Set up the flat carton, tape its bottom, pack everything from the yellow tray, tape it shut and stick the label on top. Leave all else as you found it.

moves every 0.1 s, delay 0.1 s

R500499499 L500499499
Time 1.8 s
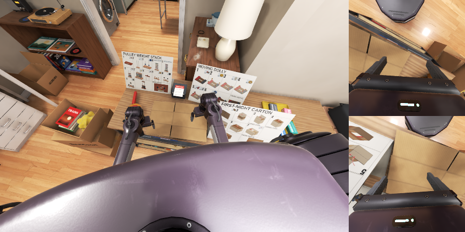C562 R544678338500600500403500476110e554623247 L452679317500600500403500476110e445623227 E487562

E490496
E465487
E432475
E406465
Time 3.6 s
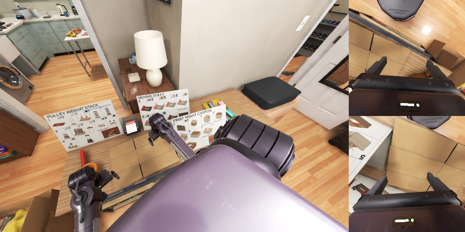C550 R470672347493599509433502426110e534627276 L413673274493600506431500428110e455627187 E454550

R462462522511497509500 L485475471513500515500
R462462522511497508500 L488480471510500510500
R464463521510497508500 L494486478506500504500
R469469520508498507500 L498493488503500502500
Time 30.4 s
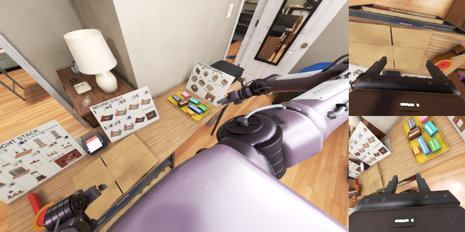C550 R574633387439575525578549540050e602534304 L407662262475594524431500427110e460624169 E454550

hold
E506501
E526503
E557505
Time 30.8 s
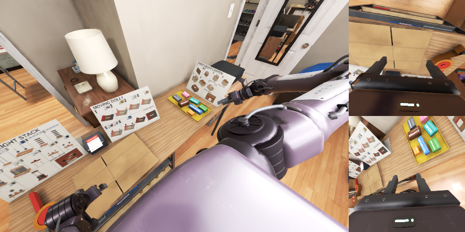C551 R579633385440575527579549537050e604534300 L408662265476594524429500430110e458624170 E456550

E590508
E615510
E624511
E616510
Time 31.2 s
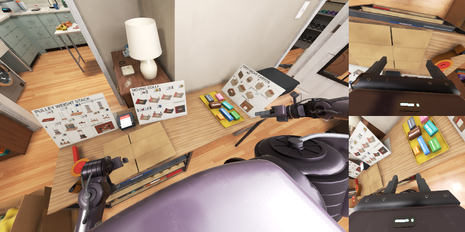C553 R638632337458575550587549500050e624533250 L432662302489594532406500467110e437623195 E481552

E591508
E556505
hold
hold
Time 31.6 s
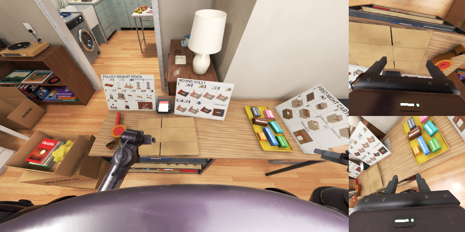C554 R664632289475575561583549473050e624532211 L458661320499594534400500498110e429622217 E499554

hold
hold
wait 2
R486506505501499501520 L506505498497508504460
R472514513502498502500 L514511497494517510460
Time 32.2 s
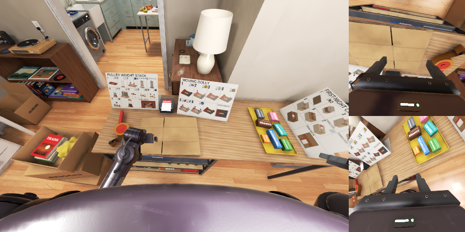C554 R664632288476575561582549472050e624533209 L459661321499594534400499501110e428622219 E500554

R461521520504498503500 L515514500494525516460
R452524524505498503500 L512516504495531520500
R448524525505497503500 L506517508496533522460
R447524525505497503500 L499516512498533523460
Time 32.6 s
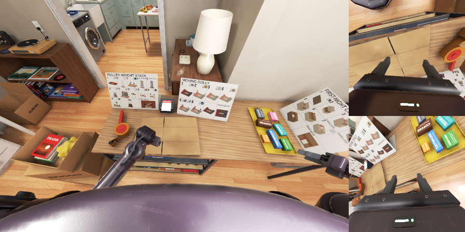C554 R646642297470570565581555478069e626538212 L466668321486595528412475541076e416620237 E500554

R448523525504497502500 L493514517499533523460
R448522525502496500500 L489513521500533523460
R447521526501496499500e507517521 L487513526501533523460
R447521526500496497500 L485512529501533522500
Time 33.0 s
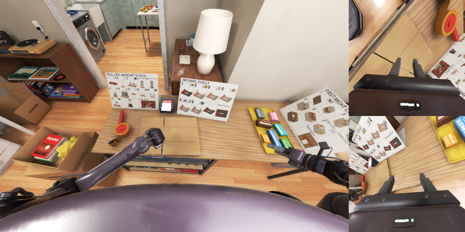C554 R623653309465567566581557485070e630545220 L462675330469587539458450576018e407612258 E500554

R448520525497496496500 L485512530500534520500
R447520524495495494500 L485512530500535519500
R447519525494494493500 L485513529498536517500
R447518525492493492500 L486514527496536516500
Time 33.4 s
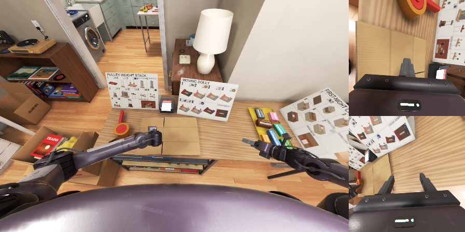C554 R600662320465572560586551489070e631552234 L456680344469576557518446582000e401597275 E500554

R448517525490493491500 L486515522493536515500
R448516526489493490500 L484515518491537514500
R448516526488492490500e484519561 L481515513488536512500
R448515526487492491500e474517569 L479513508485535511500
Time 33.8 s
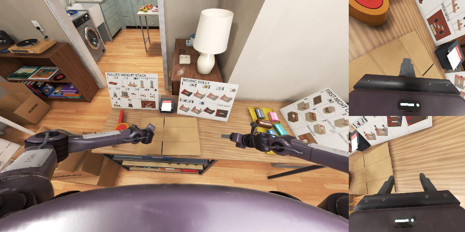C554 R577671332470585544593537492070e627562257 L449687353485578561570465562000e398586282 E500554

R448514526487492492500 L474510502481534510500
R448514525488493493500 L469506496478533509500
R448516525489494494500 L464497491475531508500
R452518524490495495500 L461490487473527506500
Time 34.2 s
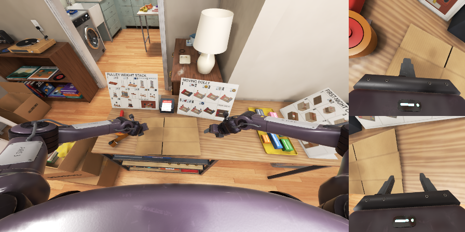C555 R554678343477594524597525497070e610569284 L437692353499592539597492524000e396577285 E500554

R465522517493496497500 L469494489478518504500
R480524509496498499500 L480502493485510502500
R493516502 L492503496492505501500
L499499498
